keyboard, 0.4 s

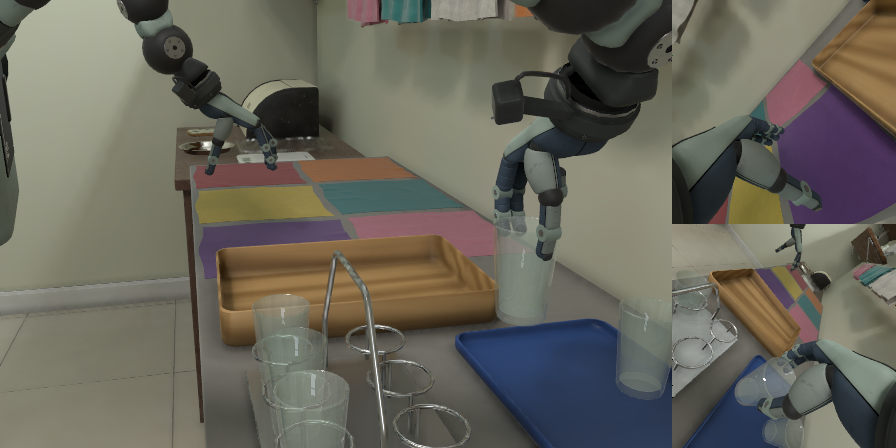R 163 168 517, 0 100 0, -16 0 99, 47, tips 12 9 105, 20 69 106, 5 69 105, -8 36 47. L -147 204 971, 0 100 0, -91 0 -40, 81, tips 13 10 103, 18 -89 104, 3 -89 105, -11 -90 102. Base. Camera 342, 0 29 96, 100 0 0

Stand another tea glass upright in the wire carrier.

R> a32 f3 s44 q14 x15
